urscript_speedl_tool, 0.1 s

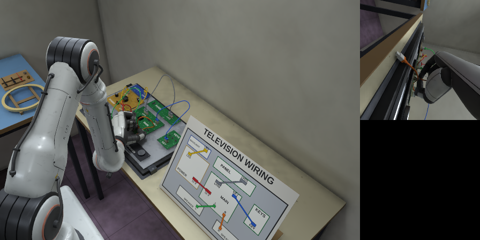R -159 911 959, 66 42 63, -63 -15 76, 0, tips 24 53 154, 26 79 156, 9 64 89, -14 61 80, -31 60 72. Base. Camera 967, 0 67 74, 100 0 0

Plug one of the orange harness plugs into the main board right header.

speedl(in_tool([0.012, -0.002, 0.010, -0.07, -0.03, 0.14]), a=5)
rq_move(255)
set_thumb([0.000, 0.000, 0.000])
set_index([0.000, 0.000, 0.000])
set_middle([0.000, 0.000, 0.000])
set_ring([0.000, 0.000, 0.000])
set_little([0.000, 0.000, 0.000])
set_base([0.000, 0.000, 0.00])
